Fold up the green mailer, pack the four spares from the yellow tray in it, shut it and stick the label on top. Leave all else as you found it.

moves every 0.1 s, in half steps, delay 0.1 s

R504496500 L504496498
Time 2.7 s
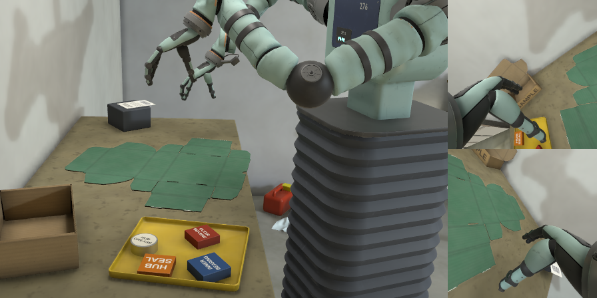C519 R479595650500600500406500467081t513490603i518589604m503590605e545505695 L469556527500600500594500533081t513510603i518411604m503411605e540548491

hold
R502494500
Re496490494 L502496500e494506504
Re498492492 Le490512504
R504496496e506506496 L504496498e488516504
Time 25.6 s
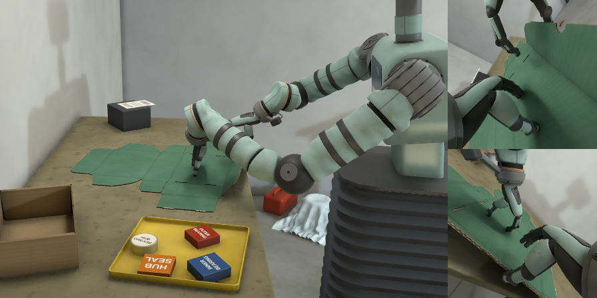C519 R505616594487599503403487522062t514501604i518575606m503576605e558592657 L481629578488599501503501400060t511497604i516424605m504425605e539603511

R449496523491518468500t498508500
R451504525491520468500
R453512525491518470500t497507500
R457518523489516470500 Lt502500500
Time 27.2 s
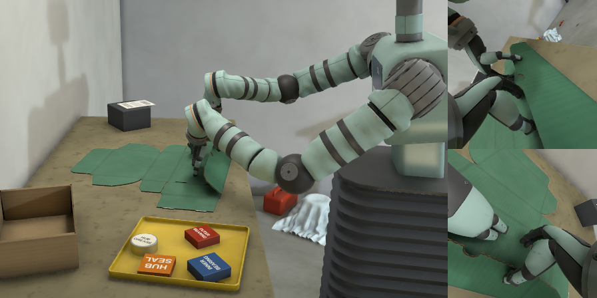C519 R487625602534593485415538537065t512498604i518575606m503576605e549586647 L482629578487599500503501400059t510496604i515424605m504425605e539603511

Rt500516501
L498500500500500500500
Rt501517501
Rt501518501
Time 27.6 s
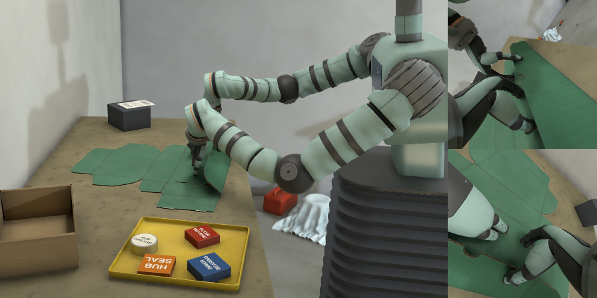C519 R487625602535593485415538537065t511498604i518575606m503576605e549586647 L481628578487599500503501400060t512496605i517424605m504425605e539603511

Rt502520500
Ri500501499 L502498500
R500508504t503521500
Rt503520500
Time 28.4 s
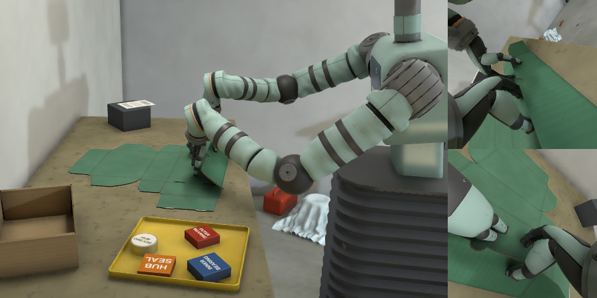C519 R487625602535592485415538537055t513508604i518576605m503576605e549586647 L481628578487599500503501400059t512496605i517425605m504425605e539603511

R502512502500502488500t502510500 Lt500503500i500498500m500498500
Rt502508500i500499501 Lm500497500
R502514502502500496500 L500502500i500498500m500498500
Rt502507500 L502504498
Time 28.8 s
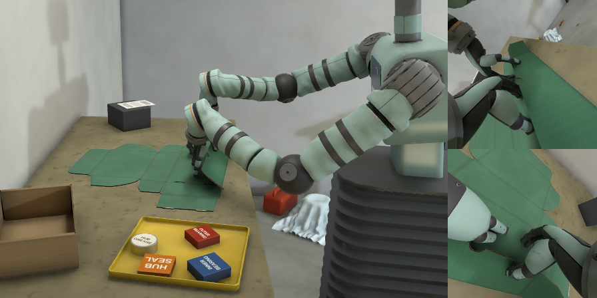C519 R487625602540590484417543537056t512508605i518576605m503576605e548585646 L481628578487599500503501400063t512499605i517423605m504423605e539603511

Rt502506500 L500496496500500498500
Rt502506500 L496480494500496498500
Rt503505500 L490466490502490500500
L481466483504486500500
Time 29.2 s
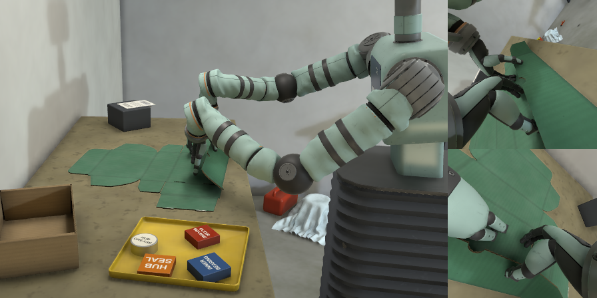C519 R486625602540590484417543536057t512506605i518575605m503576605e548584645 L481626577488599500505501400064t512499605i517422605m504422605e539603510

Rt503505500i499500501 L473474475506478498500
Rt503505500 L467484467508472498500
Rt503504501 L465490463510468498500
L463490463510466498500
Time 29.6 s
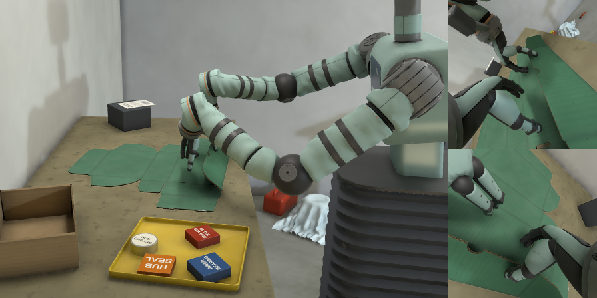C519 R486625602539591484417542536058t512505605i518575606m503576605e548584645 L475621571489599503523506403064t512499605i517422605m504422605e538602507

L463490463508468498500
Rt503505500i500501500 L463492463508468500500
Rt501504500i500501500m500498500 L463492463508466500500
Rt501505500i500498500 L463490463508466498500
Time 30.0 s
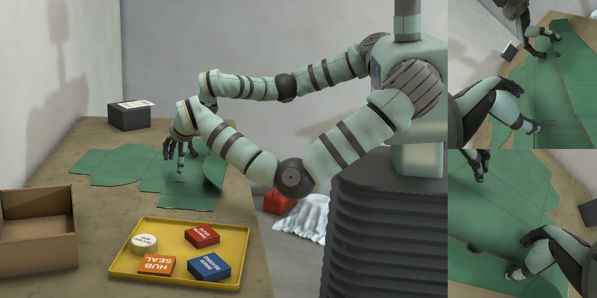C519 R486625602540591484417542536059t512504605i518575606m503576605e548584645 L466619563489599508547512412064t512499605i517422605m504422605e538602503

Rm500498500 L463490465510468498500
L461490465510468500500
L463492463508466500500e500500502
L465492463508466498500e498500502
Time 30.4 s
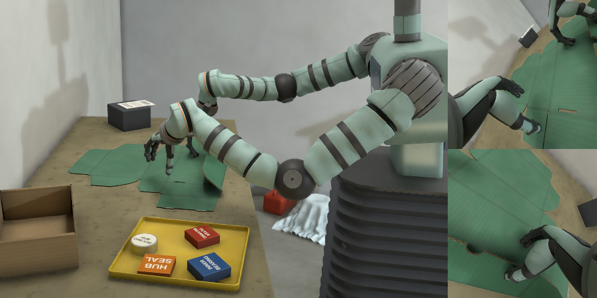C519 R486625602540590484417543537058t512503605i518574606m503574605e548584645 L457618555488599512567517428064t512499605i517422605m504422605e538602501

Rt501504500i500499500 L465492465508468498500e496496500
Rt501502500i500501500 L465492465508468500500
Rt501501500m500501500 L471496467508466500500
R508514500i500502500 L479506473508466498500
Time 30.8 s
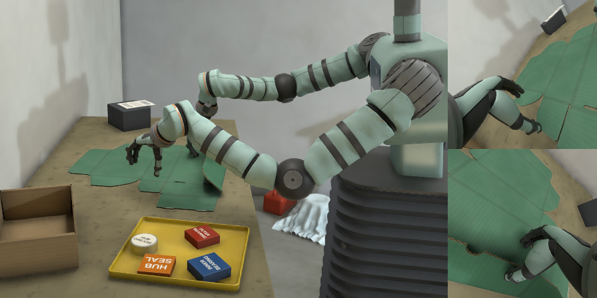C519 R486625602540590484417543537059t511502604i518574605m503574605e548584645 L449617546486598516585520452064t512499605i517422605m504422605e538602501

Rt501501500 L485514478508468498500
Rm500501500 L493522480508468500500
Ri500502500 L500524484508468500500
L500522486508472498500
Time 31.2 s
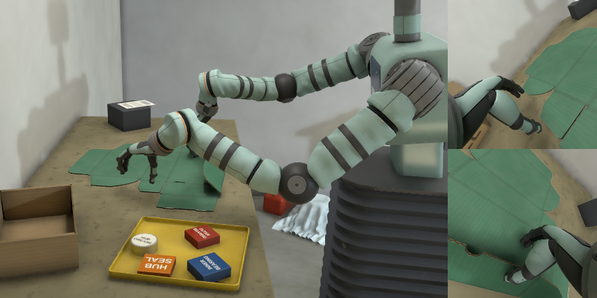C519 R486625602540590484417543537061t511501604i518575605m503574605e548584645 L447620541484597519594521473064t512499605i517422605m504422605e540604501

Rt502501500 L500518490506478498500
L500512494504484500500
L500506496502490500500
hold
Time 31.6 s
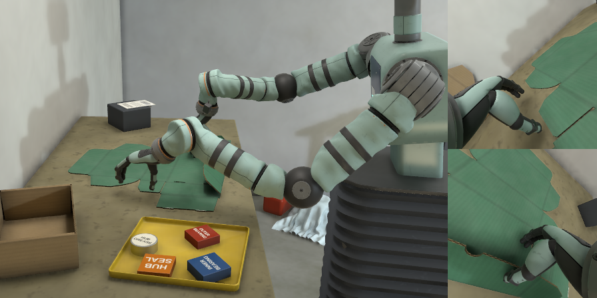C519 R486625602540590484417543537062t511500604i518575605m503575605e548584645 L446624539482596520597521488064t512499605i517422605m504422605e543608503

hold
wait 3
L500500502
hold
hold
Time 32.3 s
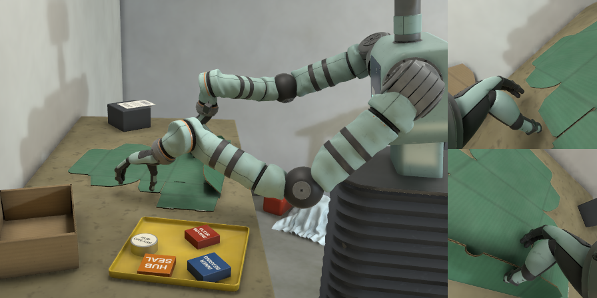C519 R486625602540591484417543537062t511500604i518575605m503575605e548584645 L446625540482596520597521489064t512499605i517422605m504422605e543608503

hold
L498502500500498500500
L496506500500496500500
L498508502500496500500
L500508502
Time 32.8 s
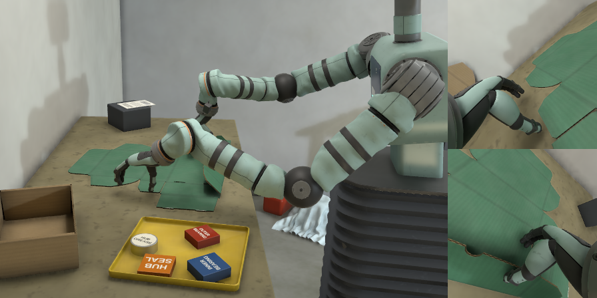C519 R486625602540591484417543537062t511500604i518575605m503575605e548584645 L446626540481596520597521491064t512499605i517422605m504422605e543608504

L500506504
L500504508
L502502514
L502500516t501500500
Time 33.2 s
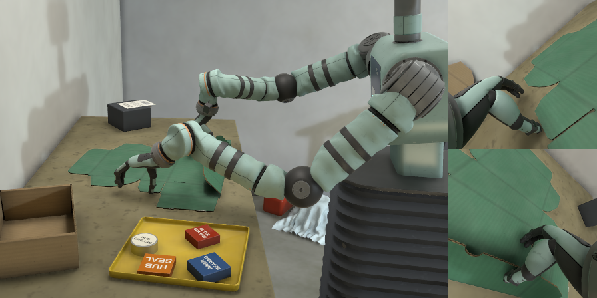C519 R486625602540591485417542537062t511500604i518576605m503575605e548584645 L446627541481596520597521491064t511499605i517422605m504422605e544608505

L502498512t502500500
L502494508t504500500
Lt506500500
Lt507501500
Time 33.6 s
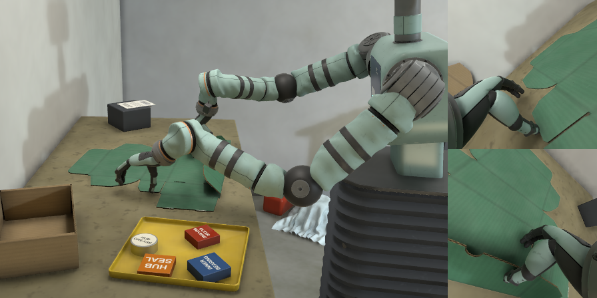C519 R486625602540591485417542537062t511500604i517575605m503575605e548584645 L446627542481596519597521491064t508499604i517422605m504422605e543608506

Lt508500500
Lt509500500
L502496504t510500500
L502488506t511500501
L502480510t511500501
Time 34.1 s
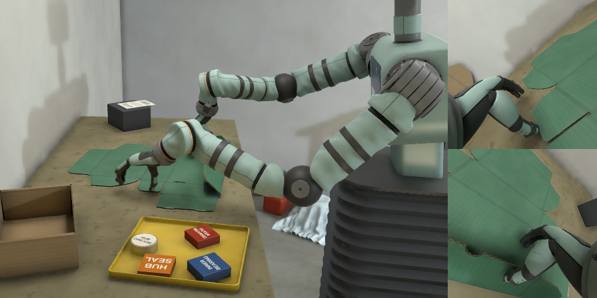C519 R486625602540591485417542537062t511500604i517575605m503575605e548584645 L446626542481596519597521491064t509499604i517422605m504422605e543608506

L502472514t512501501
L503466518t513501500
L501464526500500498500t514501500
L501464532500502496500t515501500e478478511
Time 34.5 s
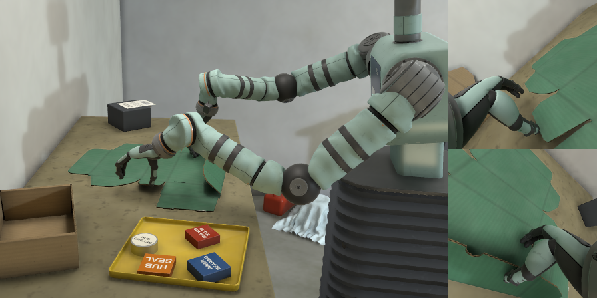C519 R486625602540591485417542537062t511500604i517575605m503575605e548584645 L446621543481596519597521490064t508499604i517422605m504422605e542607507

L503466542502508494500t516501500e474472503
L503472550502516494500t516501500e474472507
L504480556500520494500t517501500
L504490562498520494500t517501500
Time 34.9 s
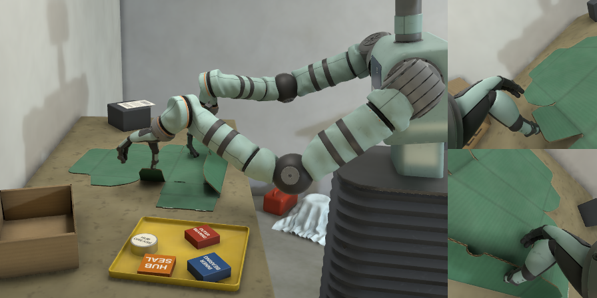C519 R487625602540591485417542537062t511500604i517576605m503575605e548584645 L446613550487597520597517483064t510499604i517422605m504422605e537601508

L506502566496518494500
L506512564494518496500e485478522
L506514558492520498500t503503500e484476512
L505514550492520500500t501502500e486476516
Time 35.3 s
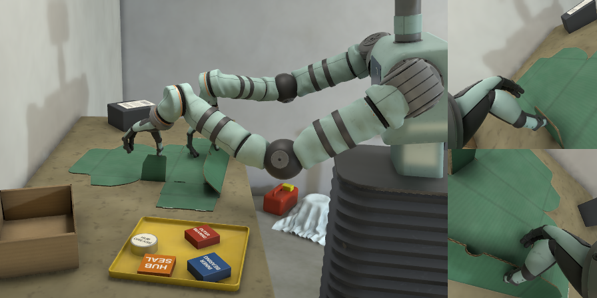C519 R486625602540591484417543537062t512500604i518574605m503575605e548585645 L447613564495598518594511467064t526499604i517422605m504422605e532595514

L507522544494520498500t499501500e491480522
L507530538494518498500t496501500e490480516
L505532530492518500500t495501500e492480508
L505532520494516502500t494500501e494488506
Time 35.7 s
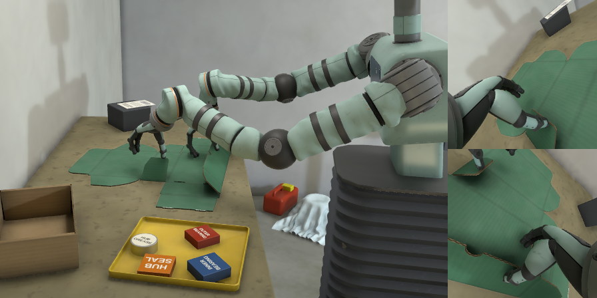C519 R486625602540591484417542537062t512500604i517575605m503575605e548585645 L449619574498599511587507452066t524501604i517422605m504422605e529589517

L504528514496514504500t493499501
L504522510498512502500t492499500
L502520508t491498500
L502518504500502500500t492498500
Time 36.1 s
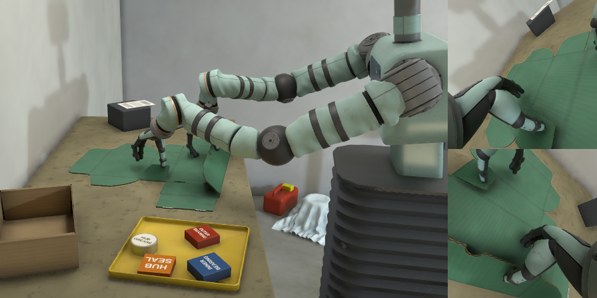C519 R486625602540591485417542537062t512500604i517575605m503575605e548585645 L449624577498600509582507443066t517501605i517422605m504422605e529589518

L502512500t494498500
hold
hold
hold
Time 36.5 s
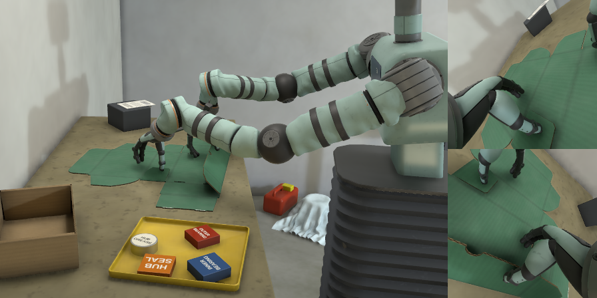C519 R487625602540591484417542537062t512500604i518576605m503575605e548585645 L450626578498600508582507443065t512500605i517422605m504422605e529589519

R496502504502494506500t501508501i500498501m500498500 Lt499499500i500501500
R490492506504488516500 Lt500494501i500505501m500503500
R496486502505488520500t500511501i500496500m500497500 Lt501483501i500511501m500506500
R508488494505490518500 Lt502473498i500517499m500509499
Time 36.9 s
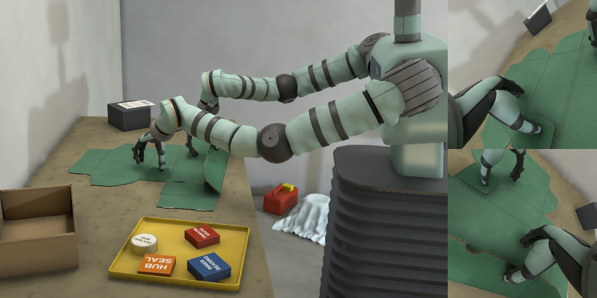C519 R485624603535593487413537533060t513501604i518574606m503574605e548585647 L449626578498600508582506443064t512500605i517423605m504423605e529588520

R514490492507492518500m500498500 Lt502471497i500515498m500508499
R510494494t501506500i500497500m500497500 Lt500503499i500494499m500498500
Rt501506500i500497500m500496500 Lt500517500i500486501m500493501
Rt501507500i500496500m500496500 Lt500524500
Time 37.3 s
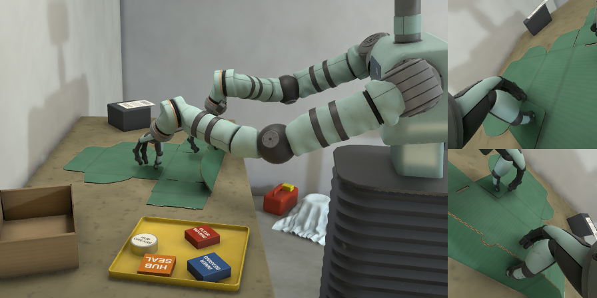C519 R487622602524597492408525529049t512509605i518570605m503570605e551587650 L449626578498600508582506443036t513480604i517434605m504429605e529589519

Rt501509499i500495499m500496499 L504506498500500502500t500524499i500494500m500497500
Rt501511499i500494500m500496500 Lt501520498
R502496498t501512498i500494499m500495499 L502496498500500500500t501515498
Rt501512498i500493499m500494499 Lt501507499
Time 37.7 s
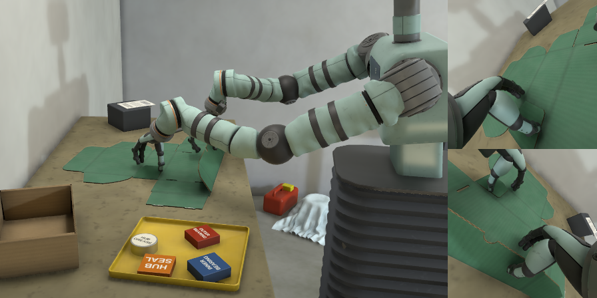C519 R487622602524597492408525529039t512514604i518565605m504566605e551587650 L449627578498600508581506442066t512502604i517424606m504424605e529589519

R502498500t501512498i500493499m500493499 Lt500495501
Rt501511498i500493499m500494500 Lt500490502
Rt501510498i500493499m500494500 Lt500490501
Rt501510498i500493499m500494500
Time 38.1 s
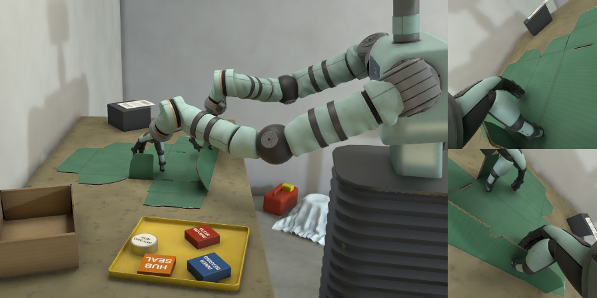C519 R487622602524597492408525529019t513526603i518556604m504558604e550587650 L449626578498600508581506442067t513503604i517424605m504424605e529589519

Rt501510498i500494499m500495499
Rt501510497i500494499m500495499
Rt501509497i500494499m500495499
R504500500t501508497i500494498m500495499 L504500500
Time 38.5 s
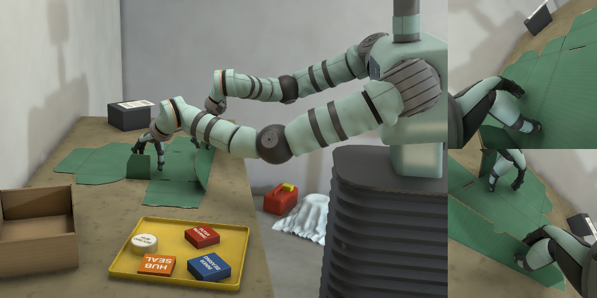C519 R487622602524597492408525529001t514536600i518548603m504551603e551587650 L449626578498600508581507442061t513498604i517424605m504424605e529589519

R508498498502496504500t501509497i499493498m500494499 L506504498
R514496496502494510500t501511496 L508506498
R522492491504492514500t502512495i499492497m500494498
R528490489505492518500t502514494i500490496m500493497
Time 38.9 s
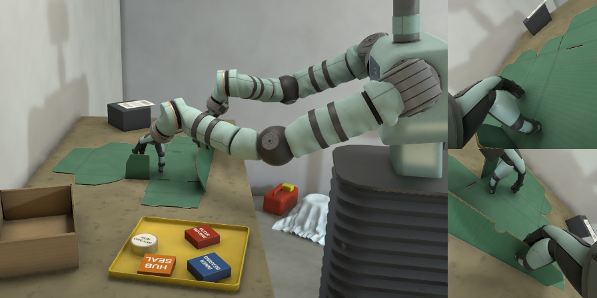C519 R488621601519598494406520527000t513537601i517547603m503550604e552588652 L450628578498600508581506442061t513498604i517424605m504424605e530590519

R528490487505492518500t503515493i500489496m501492497
R530488489505490518500t503516493m501492497
R530488489505490518500t503517492m501492497
R530492489503492518500t502518491i500488495m500492497
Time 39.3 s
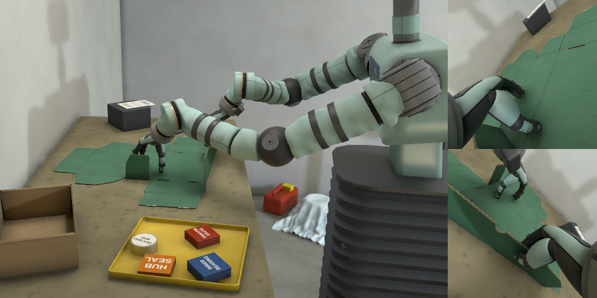C519 R493620599507600498403507521000t513536601i517546603m504548604e555590655 L450628578498600508581506442061t513498604i517424605m504424605e530590519

R530494491503492518500
R528496491502490514500
R524498491502490508500
R520502491502490502500
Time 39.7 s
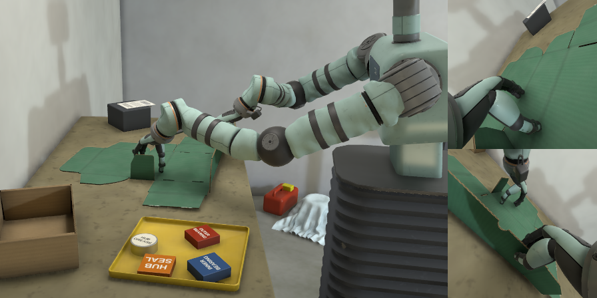C519 R499619597493600500401493513000t514536602i519546604m504547604e560593659 L450627578498600508581507442061t513498604i517424605m504424605e530590519

R518504491500492500500
R516504494500492498500
R514502494500490498500
R512500496500492500500t501519491i498487494 L502494498
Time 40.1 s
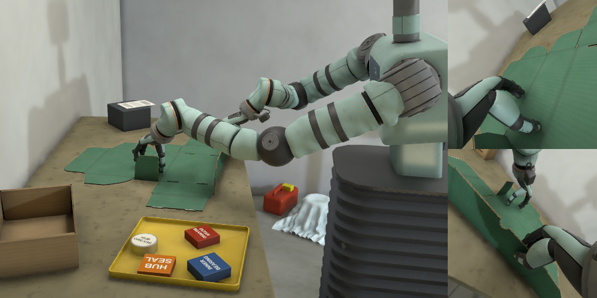C519 R502620596493600501401493508000t515536602i519546604m504546604e561594660 L450628578498600508581506442061t513498604i517424605m504424605e530590519

R508500498500496500500 L502488498500498502500
L504478496500494502500
L504468492500492502500
R502502500 L502458488500490502500
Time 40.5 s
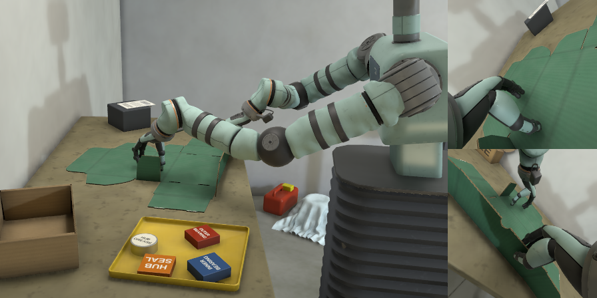C519 R503620596493600500400493504000t515536602i519546604m504546604e561594661 L450625577497600508583507444061t513498604i517424605m504424605e530590518

R502504500 L501446480500488502500
R502506500 L503442472500488502500
L507444462500488502500
L519450451498486502500
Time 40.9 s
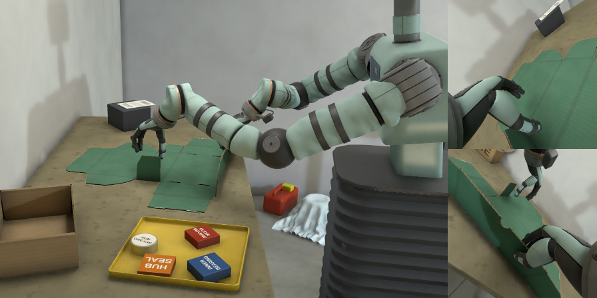C519 R504620596493600500400493504000t515536602i519546604m504546604e562594661 L450613572494600508587509452061t513498604i517424605m504424605e530590513

L534460443498486502500
L550470437500486500500
L564478434500486500500
L572484432498486502500
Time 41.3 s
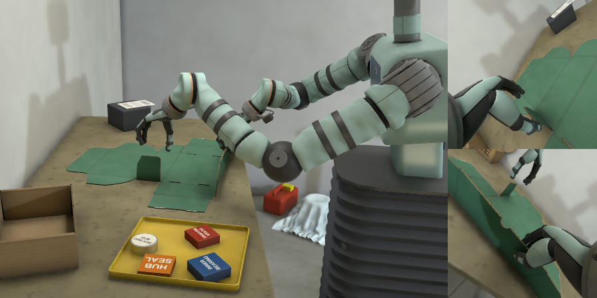C519 R504620596493600500400493504000t515536602i519546604m504546604e562594661 L458605559492599507592510462061t513498604i517424605m504424605e535599504

Ri497486493m500495498 L576488436498488500500
L580490442498488500500
L585494454498486500500
L589502471498486500500
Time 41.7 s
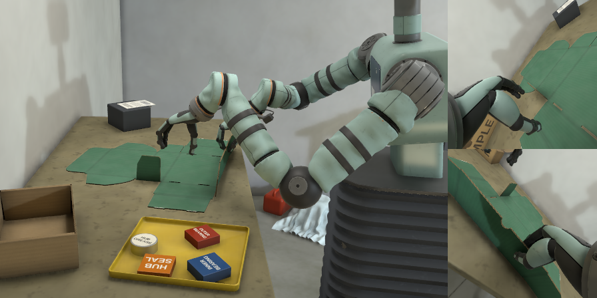C519 R504621595493600500400493504000t514537602i515546604m503546604e562594661 L473603547489599506595512470061t513498604i517424605m504424605e543606497

L592508487498486500500
L584518500498486500500
L564530506498488500500
L542540507498488500500
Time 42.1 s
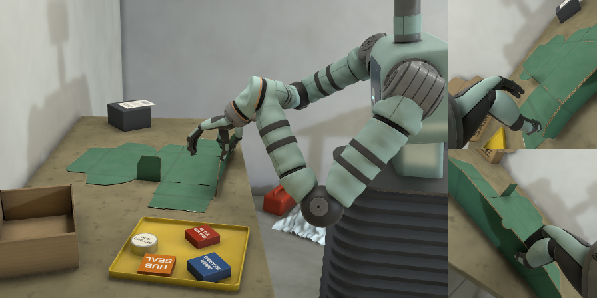C519 R504621595493600500400493504000t514537602i514546603m503546604e562594661 L494606543487599503597514482061t513498604i517424605m504424605e557618496

L520544507500488500500e528514487
L506542508500490500500e518506483
L500532506498494500500
Rt501519490 L500518504
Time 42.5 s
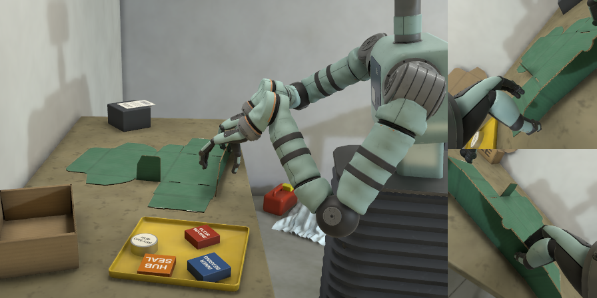C519 R504621595493600500400493504000t514537602i514546603m503546604e561594661 L497615544486599502598514489061t513498604i517424605m504424605e562620494

L500506502500498500500
hold
hold
R502506502 L488498496500504500500
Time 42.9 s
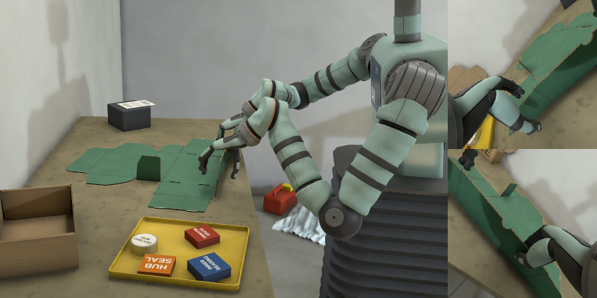C519 R504621595493600500400493504000t513537602i514546603m503546604e562594661 L497617544486599501599514491061t513498604i517424605m504424605e563620493

R502508502 L476498493500508500500
L474498491500508500500
L476498493
L466496497500502498500
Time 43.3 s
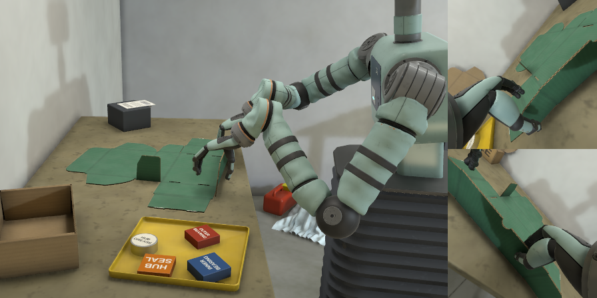C519 R504621595493600500400493504000t513537602i514546603m503546604e562594661 L493618543486599502598514487061t513498604i517424605m504424605e560618490

Rt500519490 L454496503500502494500
L450496513500500492500
L453496523498500490500
L459496535498500490500t500498501
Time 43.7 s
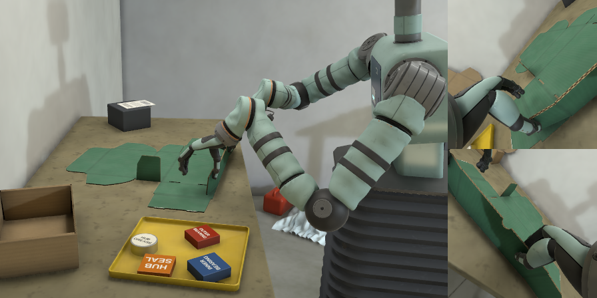C519 R503621595493600500400493504000t513537602i514547604m503546604e562594661 L482618544491600502599509486062t513499604i517424605m504424605e551613494

R502508504 L467496545498500490500t500497501
L482496553498500490500
L494498554500500490500e473480543
L508500554500500490500t502498500
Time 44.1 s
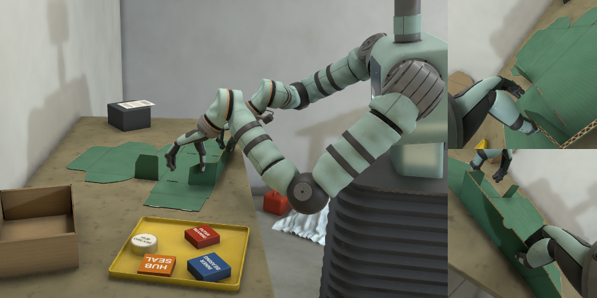C519 R503621595493600500400493504000t513537602i514547604m503546604e562594661 L476617553500600500599500486061t511498605i517424605m504424605e544608504

L517500550498500490500
L525500541498500492500e493494526
L529502531500500492500t502500500e492492506
L525502519500500494500e494494500
